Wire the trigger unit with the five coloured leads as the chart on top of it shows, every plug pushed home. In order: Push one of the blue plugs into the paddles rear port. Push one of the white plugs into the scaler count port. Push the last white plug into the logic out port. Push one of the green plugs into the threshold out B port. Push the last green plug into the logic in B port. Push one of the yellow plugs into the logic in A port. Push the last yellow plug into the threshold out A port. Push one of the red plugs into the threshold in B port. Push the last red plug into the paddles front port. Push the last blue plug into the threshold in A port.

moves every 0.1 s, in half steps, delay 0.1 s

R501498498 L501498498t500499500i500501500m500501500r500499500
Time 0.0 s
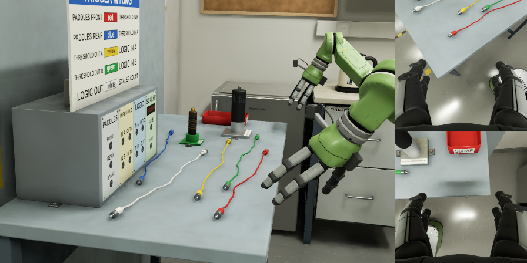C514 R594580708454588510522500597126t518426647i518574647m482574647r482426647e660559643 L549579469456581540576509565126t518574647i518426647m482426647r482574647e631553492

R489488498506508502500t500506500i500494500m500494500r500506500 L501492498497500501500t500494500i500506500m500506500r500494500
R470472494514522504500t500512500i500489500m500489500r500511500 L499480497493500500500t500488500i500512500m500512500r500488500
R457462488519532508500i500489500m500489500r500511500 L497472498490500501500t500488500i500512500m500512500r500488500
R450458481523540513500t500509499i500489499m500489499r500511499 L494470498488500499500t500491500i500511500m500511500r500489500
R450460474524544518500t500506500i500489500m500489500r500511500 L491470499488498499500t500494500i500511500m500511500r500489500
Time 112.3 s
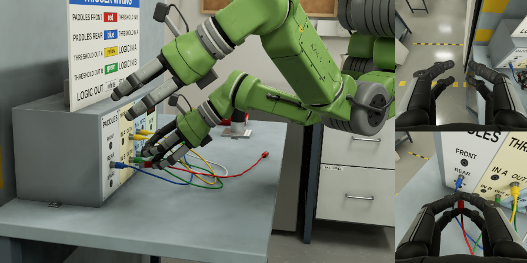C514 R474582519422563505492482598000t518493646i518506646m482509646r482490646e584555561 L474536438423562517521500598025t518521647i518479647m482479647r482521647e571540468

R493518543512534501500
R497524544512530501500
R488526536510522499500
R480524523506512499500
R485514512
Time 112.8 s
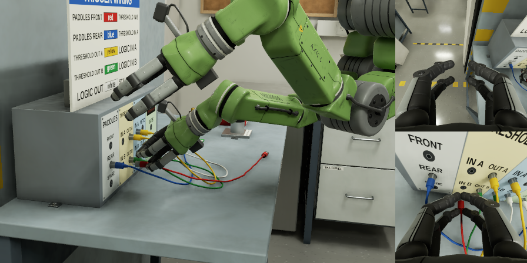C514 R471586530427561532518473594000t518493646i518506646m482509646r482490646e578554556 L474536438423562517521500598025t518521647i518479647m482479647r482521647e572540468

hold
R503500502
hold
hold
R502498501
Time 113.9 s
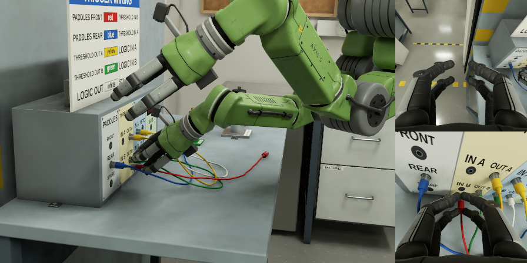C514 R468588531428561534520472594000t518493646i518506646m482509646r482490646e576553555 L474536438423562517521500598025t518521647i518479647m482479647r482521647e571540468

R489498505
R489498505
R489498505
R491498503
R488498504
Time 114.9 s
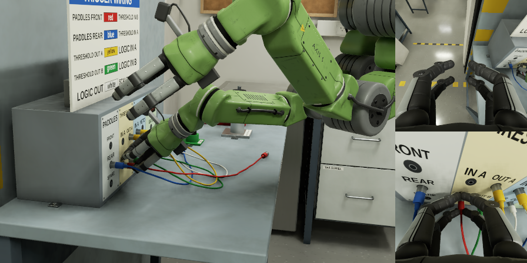C514 R463588533429561534520472594000t518493646i518506646m482509646r482490646e571551554 L475535438423561517521500598025t518521647i518479647m482479647r482521647e571540468

hold
hold
hold
R495498504
R502498501i500497499
R502498501t500499500i500501500m500498500r500501500
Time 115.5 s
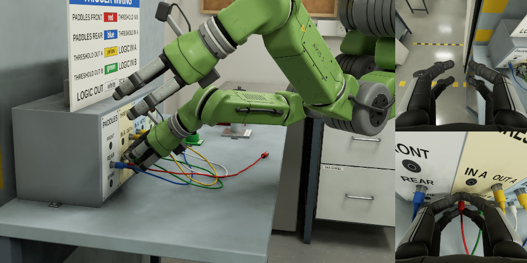C514 R463588533429562534520472594000t518493646i518506646m482510646r482490646e571551554 L475535438423561517521500598025t518521647i518479647m482479647r482521647e571540468

Rt500493501i500508501m500503500r500496501
Rt500489501i500512501m500507500r500493501
Rr500492501
Rm500507501r500493501
Rm500503500r500497500
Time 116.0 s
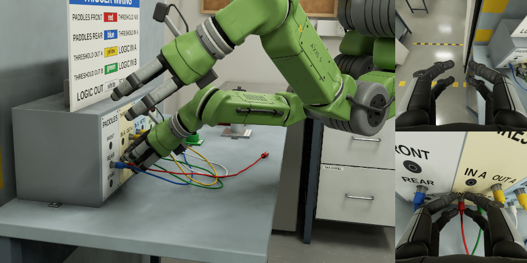C514 R462588532428561534521472594015t518484647i518515647m482515646r482485647e572551554 L474536438423562517521500598025t518521647i518479647m482479647r482521647e571540468

Ri500502500m500501500
Rr500501500
Rt500501500
Ri500499500
Ri500499500
hold
R506496502 L501498506500502500500
R520480499e502498501 L496504524500512500500e491512496
R535458494e519504503 L491512547500522500500
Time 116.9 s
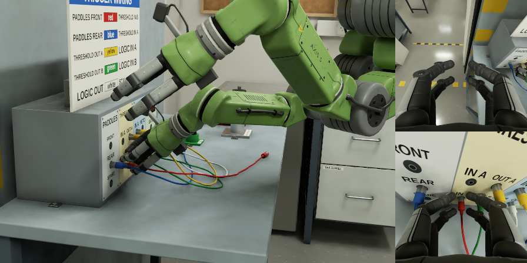C514 R463588533428561534521472594017t518483647i518517647m482517646r482483647e572552554 L474536438423562517522499598025t518521647i518479647m482479647r482521647e571540468

R535434494 L486516565500530500500
R526422505 L483518575500536500500
R518424538497502501500 L481520579499538502500
R515438575496502502500t500497500i500503500m500502500r500497500 L483520580499538502500
R515452597496500502500t500495500i500504500m500504500r500496500 L488520583500538500500
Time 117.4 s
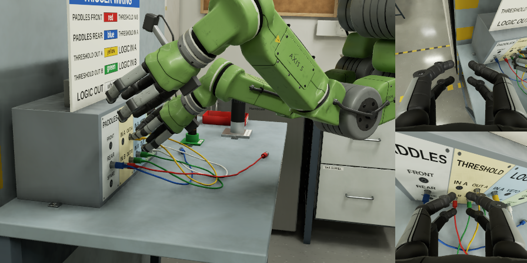C514 R469572534428561533521473594017t518483647i518517647m482517646r482483647e577551557 L470540455430562537547500588025t518521647i518479647m482479647r482521647e568542469

R515462604494500501500t500496500 L495518590502538501500
R517468605494500501500m500502500 L502518598502538501500
R518472606496502502500 L509518602500538500500
R518474606496502502500 L516516602500536500500
R517476605494500501500 L521514603502534501500
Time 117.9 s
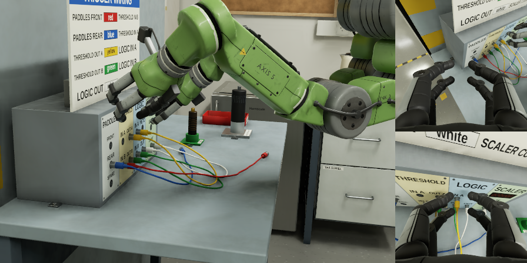C514 R473563561427561530521478595025t518479647i518521647m482521646r482479647e585553569 L468546480447562558574500567025t518521647i518479647m482479647r482521647e564542472

R516476606494500501500 L525512603502532501500
R517476608496502502500 L531512602500530500500
R518476606495502504500 L535510603500528500500
R518476606493500503500 L538510602500528500500
R517476605494500501500 L539508600501526498500
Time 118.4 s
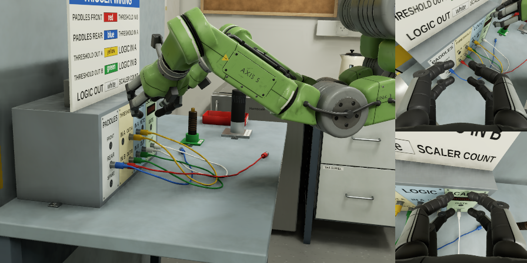C514 R477557588426562527521483596025t518479647i518521647m482521646r482479647e591554578 L475550507465561571590500544025t518521647i518479647m482479647r482521647e565544478

R517476605494500501500 L540510599503526499500
R517476605496500502500 L544512596502524501500
R517476605496500502500 L549512595500524500500
R517476605494502501500 L553510593500522500500
R520476604494502501500 L557512591503520499500
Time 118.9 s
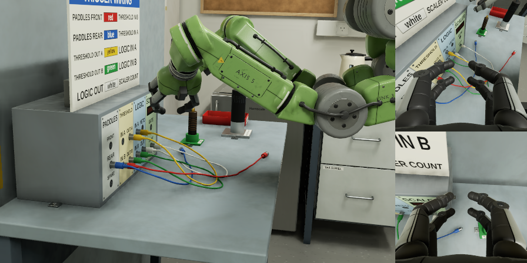C514 R480551616425562523521489597025t518479647i518521647m482521646r482479647e591551585 L486553533482561577597500522025t518521647i518479647m482479647r482521647e568545484

R525474603496500502500 L561512589503518499500
R529474601496500502500 L563512585500518500500
R538474598494502501500 L568512581500516500500
R548474594494502501500 L571512581503516499500
R562474584496500502500 L572512579503514499500
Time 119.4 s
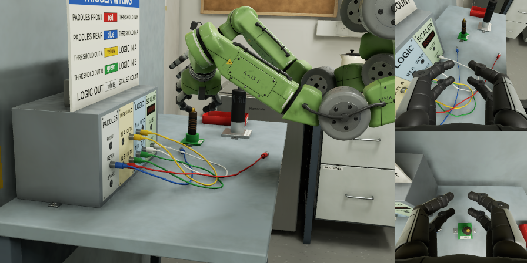C514 R487544643424562520521494598025t518479647i518521647m482521646r482479647e588547594 L502556557495561579600500506025t518521647i518479647m482479647r482521647e574548488

R573474575496500502500 L573512578500514500500
R584478561496500502500 L572514576500514500500
R593478548497500501500 L572512576503514499500
R595480537497500501500 L572512576503514499500
R592482532497502501500 L572512576502514501500
